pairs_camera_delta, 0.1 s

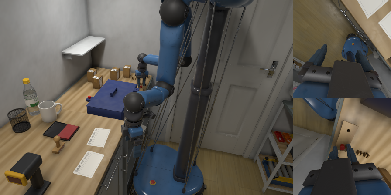R -43 -102 1626, -6 84 53, -95 11 -29, 30. L -59 205 868, -6 84 53, -38 -51 77, 94. Base. Camera 1639, 6 -84 -53

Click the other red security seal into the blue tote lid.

R: position x=+0 y=+4 z=+3 rotation rx=+0.0 ry=+0.4 rz=+0.2 grip=-30 | L: position x=+0 y=+0 z=+0
